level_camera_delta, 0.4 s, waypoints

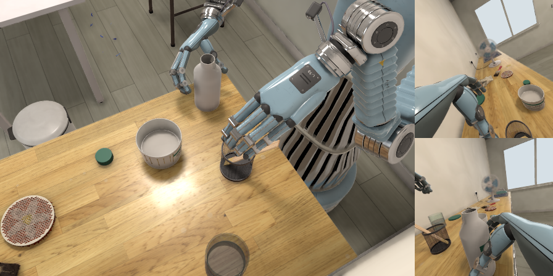R 0 725 625, 44 64 -63, -80 -3 -60, 108, tips 16 26 127, 25 151 127, 6 152 127, -11 151 123, -28 153 105. L 96 544 364, -13 98 14, 78 2 62, 108, tips 16 -23 126, 25 -155 127, 7 -155 127, -11 -156 122, -28 -156 103. Camera 806, 1 86 52, 100 -1 0

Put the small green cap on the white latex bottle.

R440470520508490499499t500500500i500500500m500501500r500501500l500501500 L490500570516497513500
